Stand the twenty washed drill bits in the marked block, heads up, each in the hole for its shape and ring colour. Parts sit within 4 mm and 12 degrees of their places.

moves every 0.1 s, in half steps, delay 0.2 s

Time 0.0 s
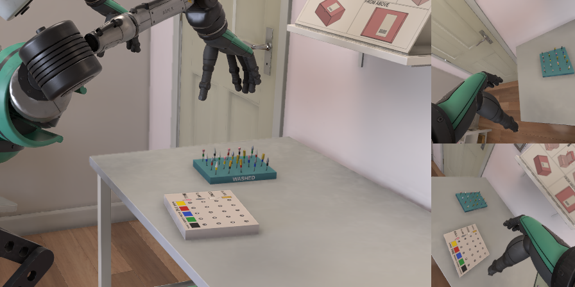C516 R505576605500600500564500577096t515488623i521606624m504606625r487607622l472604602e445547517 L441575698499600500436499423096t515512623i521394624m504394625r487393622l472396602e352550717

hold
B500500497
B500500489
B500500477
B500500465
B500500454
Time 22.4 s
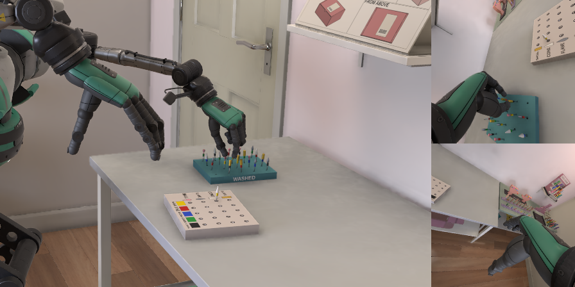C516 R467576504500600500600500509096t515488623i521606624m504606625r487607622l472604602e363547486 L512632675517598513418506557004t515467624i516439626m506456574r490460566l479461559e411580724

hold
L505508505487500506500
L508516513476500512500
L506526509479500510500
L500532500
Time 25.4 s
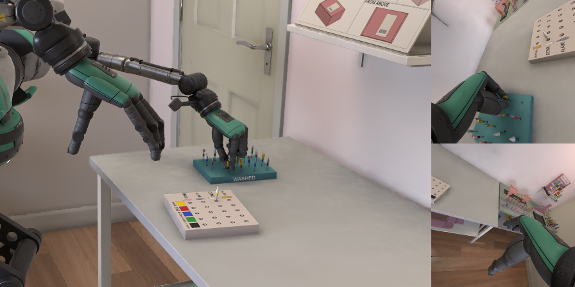C516 R467576504500600500600500509096t515488623i521606624m504606625r487607622l472604602e363547486 L512640676511599501418508556000t514463624i517446626m506457573r490460565l478460558e412583723

Lt501503500i500494499
Lm500500501
hold
hold
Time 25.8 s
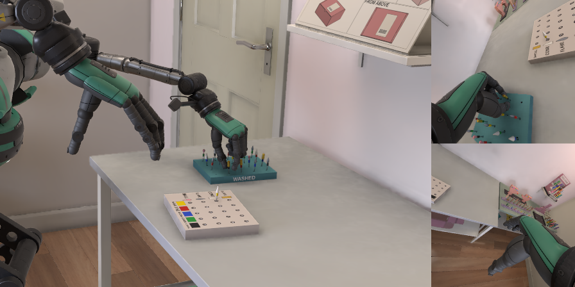C516 R467576504500600500600500509096t515488623i521606624m504606625r487607622l472604602e363547486 L512640676511599501418508556005t515468624i516439626m506457574r490460565l478460559e412583723

L497498494513500494500i499500500r500500501
L494496491527500489500
L494496487534500486500
L496496489532500486500
L497500492521500490500
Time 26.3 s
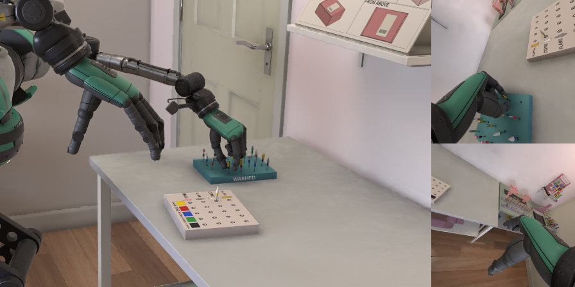C516 R467576504500600500600500509096t515488623i521606624m504606625r487607622l472604602e363547486 L512640675516598513418506557005t515468624i515438626m506457574r490460566l478460559e412582723

L500504498
hold
L500502500
hold
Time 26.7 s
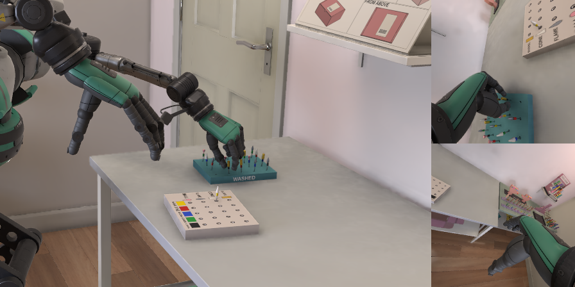C516 R467576504500600500600500509096t515488623i521606624m504606625r487607622l472604602e363547486 L512640674521594525418503558005t515468624i515438626m506457574r490460566l478460559e413582723

hold
Lt500495500i501506500
hold
Lt500495500i501506500
Lt500495500i501506500
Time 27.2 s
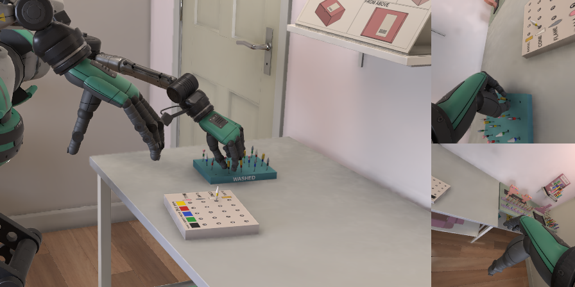C516 R467576504500600500600500509096t515488623i521606624m504606625r487607622l472604602e363547486 L512640674521594525418503558000t515465624i516442626m506457574r490460566l478460559e413582723

Lt500495500i501506500
Lt500499499i500502499m500500499r500500499
hold
Lm500500498r500500498l501500499
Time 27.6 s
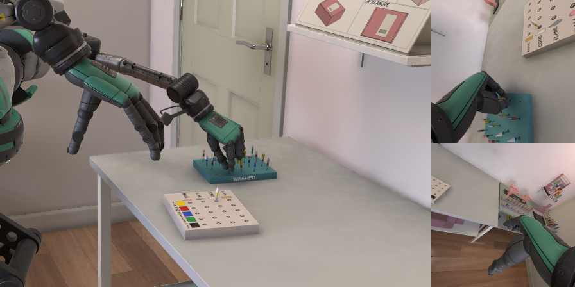C516 R467576504500600500600500509096t515488623i521606624m504606625r487607622l472604602e363547486 L512640674521594525418503558000t515463625i517446626m506457574r490460566l478460559e413582723

hold
hold
L501496504490500504500
L501490508481500507500
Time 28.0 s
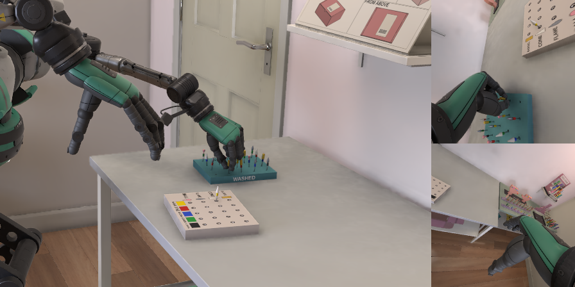C516 R467576504500600500600500509096t515488623i521606624m504606625r487607622l472604602e363547486 L512640674521594525418503558000t515463624i516446625m506457573r490460564l479460558e413582723

L501478508485500505500
L500466500
L502446487e504480499
L503434471
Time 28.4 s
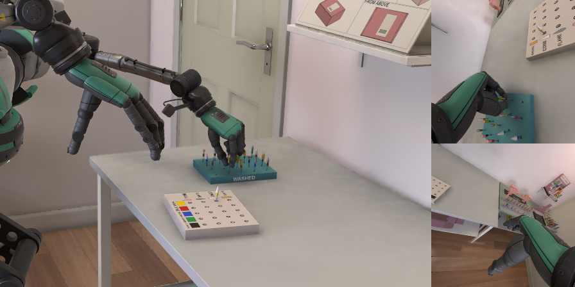C516 R467576504500600500600500509096t515488623i521606624m504606625r487607622l472604602e363547486 L512636675518597516418506557000t515463624i516446625m506457572r490460564l479460558e412581724

L506444440500498500500
L509466413500496502500
L512484396498496502500t501499500
L513494392498494500500e565494456
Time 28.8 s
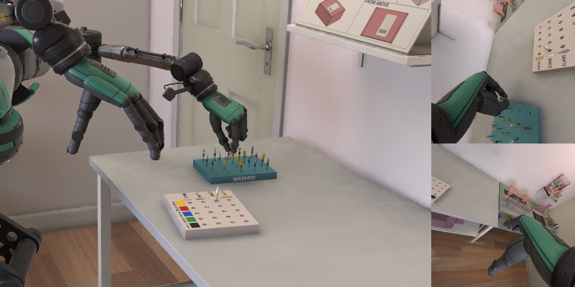C516 R467575504500600500600500509096t515488623i521606624m504606625r487607622l472604602e363547486 L513625664518597516417506556000t515463624i516446625m506457572r490460564l479460558e418578720

L512498392e566494450
L512498394500494500500e565496444
L512500394500494500500e564500438
L512500392498494500500e561498432
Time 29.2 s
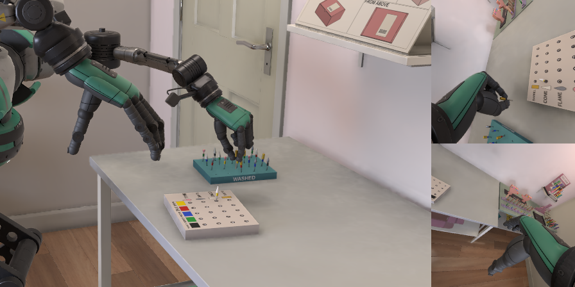C516 R467576504500600500600500509096t515488623i521606624m504606625r487607622l472604602e363547486 L516625642516597517415505553000t515463624i516446625m506457572r490460564l479460558e432577710

L512500392498496500500e556500427
L512498394498496500500e552498424
L510502395500496500500
L511512399500496498500
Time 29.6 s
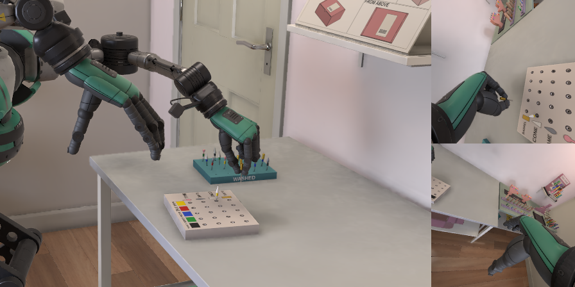C516 R467575504500600500600500509096t515488623i521606624m504606625r487607622l472604602e363547486 L519625619515598516413505550000t515463624i516446625m506457572r490460564l479460558e444577695

L509526413498496498500
L507542436
L504542465500498500500
L502532487
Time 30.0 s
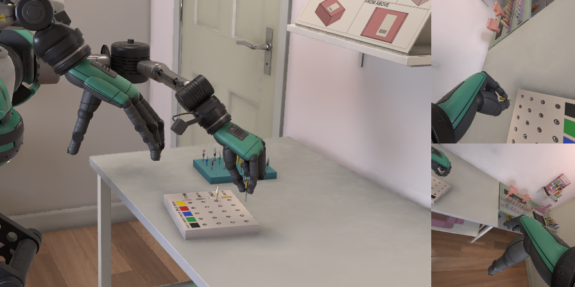C516 R467576504500600500600500509096t515488623i521606624m504606625r487607622l472604602e363547486 L521630601515598516412506547000t515463624i516446625m506457572r490460564l479460558e451580680

L500518500
hold
hold
hold
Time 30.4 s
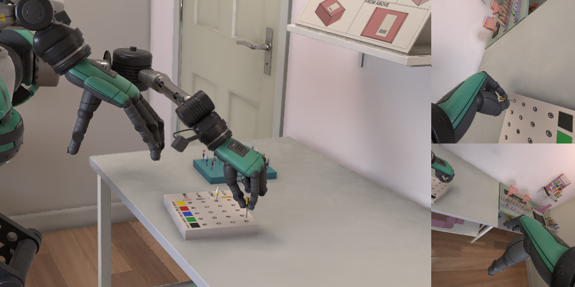C516 R467576504500600500600500509096t515488623i521606624m504606625r487607622l472604602e363547486 L521635600515598517412505547000t515463624i516446625m506457572r490460564l479460558e452582678

hold
L500504500t500498500e502494498
L502510498500500502500
L502512498
L500512500
L500514502
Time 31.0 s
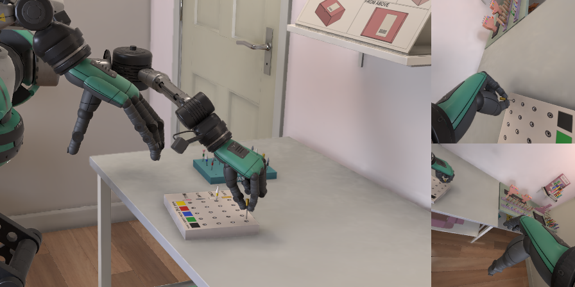C516 R467576504500600500600500509096t515488623i521606624m504606625r487607622l472604602e363547486 L521636599514598517412505547000t515463624i516445626m506457572r490460564l479460558e452582677

L500514502
L500510500
hold
hold
